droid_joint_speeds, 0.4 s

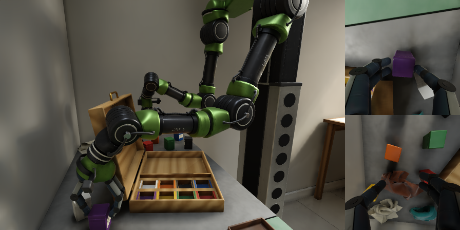R joints -10 1 115 -41 -105 -113, 468 -221 138, 0 0 -100, -31 95 0, 70, tips 0 -44 145, 12 43 146, -12 42 146. L joints 12 21 76 17 -60 154, 657 315 60, 1 0 -100, 98 -18 1, 48, tips 0 33 146, 12 -32 147, -12 -32 147. Torso joints 676. Base. Camera 579 753 399, -25 -94 -22, -97 26 0

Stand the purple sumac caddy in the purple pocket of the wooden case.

[0.00, 0.00, 0.00, 0.00, 0.00, 0.00, 0.44, 0.000, 0.000, 0.000, 0.000, 0.000, 0.000, 0.000, 0.000, 0.000, 0.00, 0.00, 0.00, 0.00, 0.00, 0.00, 0.79, 0.000, -0.015, -0.003, 0.000, 0.010, -0.001, 0.000, 0.010, -0.001, 0.000, 0.000, 0.000, 0.000]
